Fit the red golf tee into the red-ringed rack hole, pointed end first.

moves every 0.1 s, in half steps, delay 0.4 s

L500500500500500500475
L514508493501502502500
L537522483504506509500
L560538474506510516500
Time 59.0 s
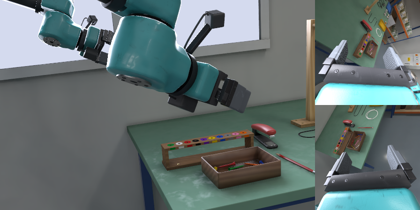C514 R527534404564547561564511424094 L472524523587544523546447429094

L574544469508512518500
L581548467508512518500
L584552464508514518500
L579550465510514519500
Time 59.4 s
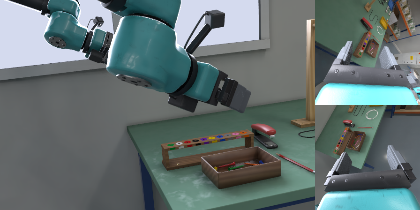C514 R527534404564547561564511424094 L478527520585548522547450427069

L579550465510512519500
L581548465508512518500
L584550464507514520500
L579548465509514521500
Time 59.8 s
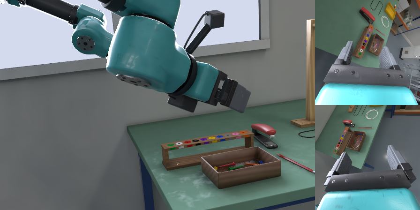C514 R527534404564547561564511424094 L495538513579559517546462420069

L581548465510512519500
L581548465508512518500
L581550465508514518500
L579548466510512519500
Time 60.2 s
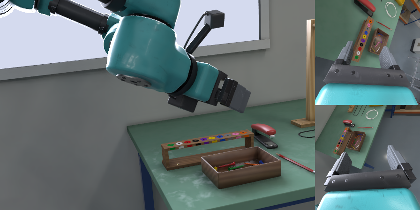C514 R527534404564547561564511424094 L513549505570570514542474413069

L579548465510512519500
L579548465508512518500
L579548466508512518500
L567540472509510515500
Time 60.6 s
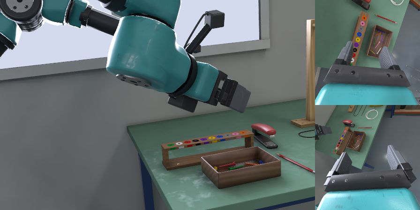C514 R527534404564548561564511424094 L531560498560579512537486408069

L551532480507508512500
L530516487502506507500
hold
L502500500
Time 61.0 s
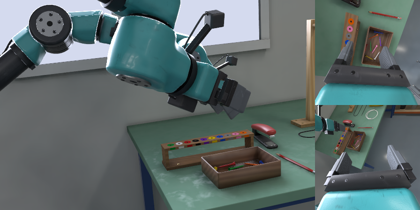C514 R527534404564547561564511424094 L548570490549586512529497404069

hold
L500502500502500500460
L495514497502498507460
L490536489502498517460
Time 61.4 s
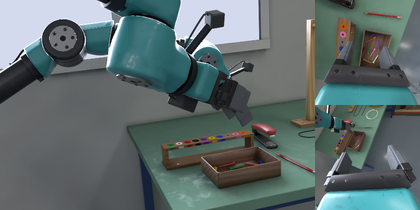C514 R527534404564547561564511424094 L554574488545588512526500403069

L486554484504498526460
L480564480505498530460
L478568480506498533460
L480570480506498534467
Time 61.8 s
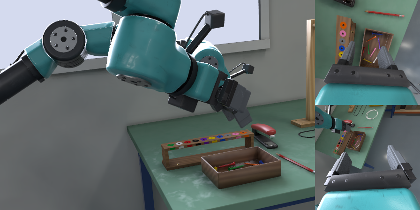C514 R527534404564547561564511424094 L553576488542590513526502404056

L482562481505498530500
L483550485504500526500
L488532489502500517500
hold
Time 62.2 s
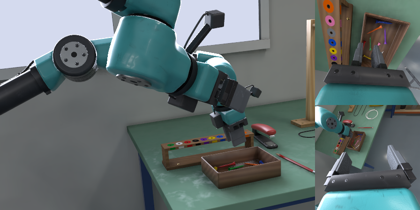C514 R527534404564547561564511424094 L549590483520597517526511404020

hold
hold
L497510518
L494520531
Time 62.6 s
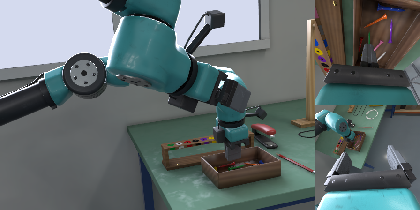C514 R527534404564547561564511424094 L546599480504598518524517404000

L494524525
L498522510
L499520504
L500514502
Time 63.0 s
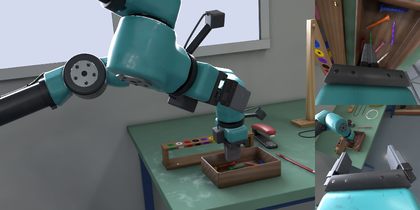C514 R527534404564547561564511424094 L545601483504598519524517405000

L500508500
hold
hold
L500504500500490498500
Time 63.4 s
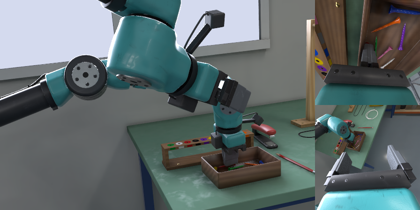C514 R527534404564547561564511424094 L545605485504598518524517404000

L502506499499480498500
L503506497499472496500
L503506497499468496500
L501506496497470495500
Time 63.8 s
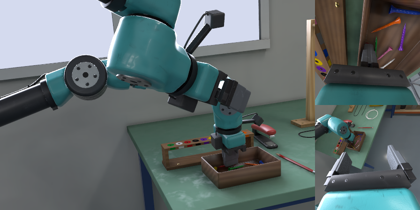C514 R527534404564547561564511424094 L545605485505598519525517405000

L501506496497476495500
L503506497499484498500
L506506493
L507506489500498500500
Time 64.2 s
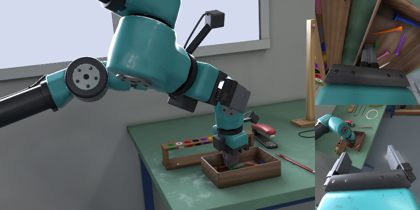C514 R527534404564547561564511424094 L545606485504598519545515412000

L507502487500500498500
L502492490502504492500
L496482493503510486500
L492480492503516480500
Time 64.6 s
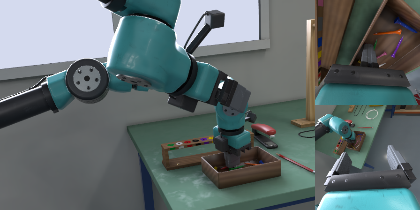C514 R527534404564547561564511424094 L546606483504598519554514417000

L490486489504520476500
L490486489505520474500
L490486489505520474500
L490490491504516478500
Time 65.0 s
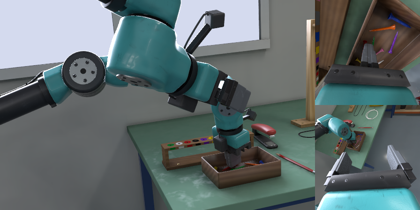C514 R527534404564547561564511424094 L546604481513597521550512414000

L492492492504512483500
L495496495502508490500
hold
hold
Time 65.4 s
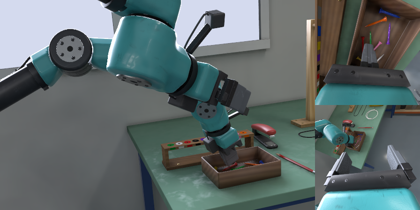C514 R527534404564547561564511424094 L544601479534592521539506408000

hold
L500500500500500500510
hold
hold
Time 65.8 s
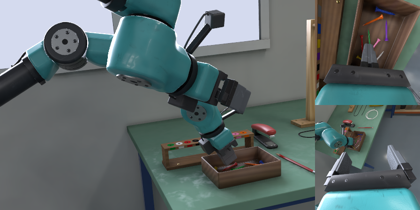C514 R527534404564547561564511424094 L543600478540589520535505406000

hold
L501500504498496500500
L499500510497488497500
L498500514497484497500
L498500514495482497500
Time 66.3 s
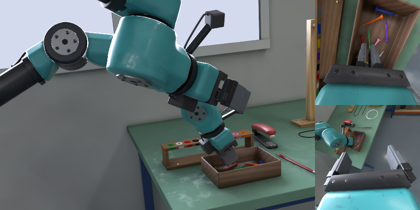C514 R527534404564547561564511424094 L543600478540589520535505406010

L499510512495484497500
L500524508496490499500
L501530504498494500500
L501524502
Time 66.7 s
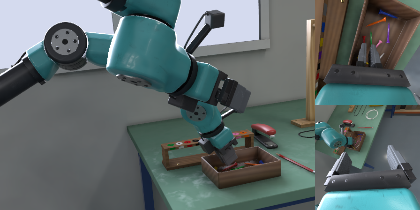C514 R527534404564547561564511424094 L543600480540589521541503409010

L500514502
hold
hold
R501504519497492503460 L500504502502500500490
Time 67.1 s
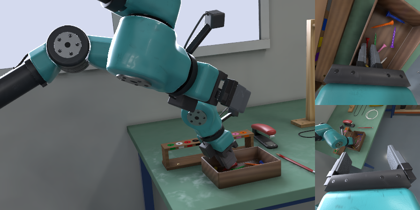C514 R527534404564547561564511424094 L543604482540589522549500413010

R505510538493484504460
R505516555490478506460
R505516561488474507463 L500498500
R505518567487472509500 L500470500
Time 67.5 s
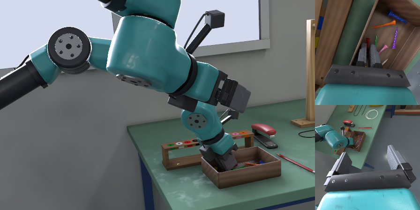C514 R527534404564547561564511424094 L543606482540589522550499413010

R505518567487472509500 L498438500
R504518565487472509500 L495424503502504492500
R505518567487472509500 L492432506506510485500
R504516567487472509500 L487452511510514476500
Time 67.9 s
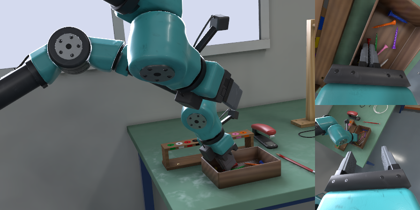C514 R527537415551555566575509435063 L543605482540589523550500413003

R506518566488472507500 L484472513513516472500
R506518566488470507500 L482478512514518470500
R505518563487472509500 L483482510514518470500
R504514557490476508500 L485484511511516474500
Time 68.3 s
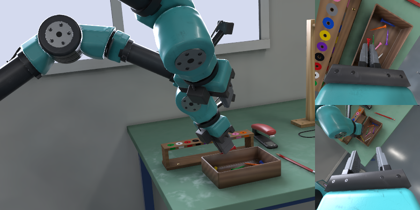C514 R528541430532565569587509451044 L542591483546586523547499412005

R504514549490478506500 L487488509509514480500
R503512544490480506500 L488486507509512480500
R504510542492482506500 L488488505509510480500
R504512540492482506500 L490486508509510482500
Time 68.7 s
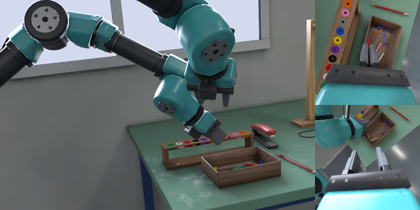C514 R529544444513573567595511470044 L538586485566571524534500406003

R504512540492482506500 L489488510509510482500
R503512546492480506500 L488486507510512478500
R503512546492478506500 L488484507510512476500
R506514551490476506500 L485484509511514474500
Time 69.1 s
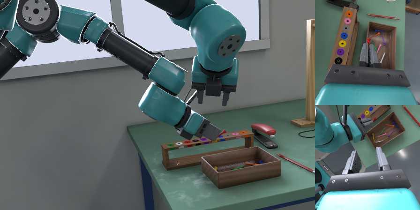C514 R530547454499578562598514484044 L536583487579558521525501403003

R506516555488476507500 L483482508513516472500
R505518563487472509500 L481482510514518470500
R505518563487472509500 L479480509512518468500
R505520561487472509500 L479480509512518468500
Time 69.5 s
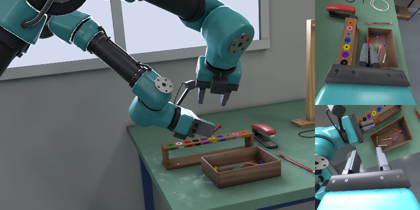C514 R531550464486582556598518498044 L533580489588544516516505401003

R503524561488474507500 L479482509514516469500
R497534553490478506500 L481484510511516472500
R489542536495488505500 L483486508508514477500
R487538519 L488490505506508483500
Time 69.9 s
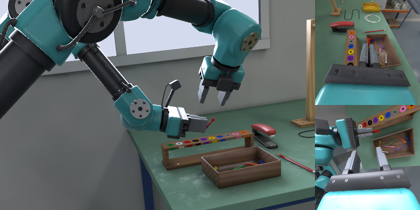C514 R532553477471585543596525516044 L529576491597523507505512401003

R492520506500498500500 L495496503504504491500
hold
hold
hold
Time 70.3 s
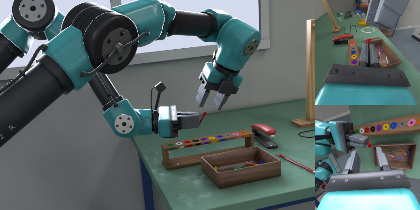C514 R531560487461586532591531529044 L525572492600503497496520402003

R495512503
R492522506
R495518505
R498506501
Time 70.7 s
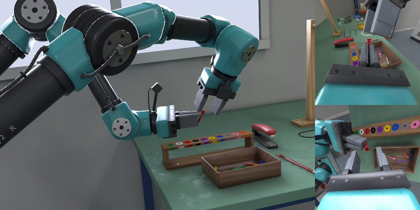C514 R530562488461586531591531529044 L524572493600499495495522403003

hold
hold
R498506500500500500460
R494510499500500500460
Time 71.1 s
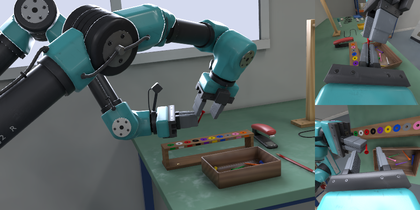C514 R529566489461586531590531529044 L524572493600500495495522403003

R496508499500500500460
hold
hold
hold
hold
